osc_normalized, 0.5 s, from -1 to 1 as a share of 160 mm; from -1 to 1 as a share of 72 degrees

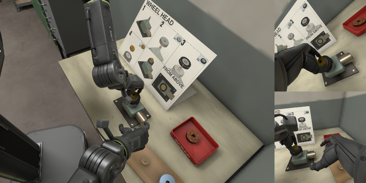R 465 -170 943, 9 70 -71, 99 -13 0, 45, tips 12 -1 105, 13 79 105, 5 36 62, -9 34 55, -18 33 50. L 499 -41 913, -1 -1 -100, -90 -43 1, 16, tips 12 -20 105, 13 -60 106, 6 -36 62, -8 -34 56, -18 -32 50. Base. Camera 374 -377 1458, 21 53 -82, 96 -25 9

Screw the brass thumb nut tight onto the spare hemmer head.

[0.001, 0.001, 0.000, 0.000, 0.000, 0.000, -0.13, 0.000, 0.000, 0.000, 0.000, 0.000, 0.000, 0.000, 0.000, 0.000, 0.000, 0.000, 0.000, 0.000, 0.000, 0.000, -0.001, -0.001, -0.002, -0.001, 0.002, -0.559, 0.99, 0.007, -0.101, -0.032, 0.014, 0.096, -0.034, 0.000, 0.001, -0.027, 0.000, 0.000, -0.027, 0.003, -0.002, -0.017, 0.000, 0.000, 0.000]
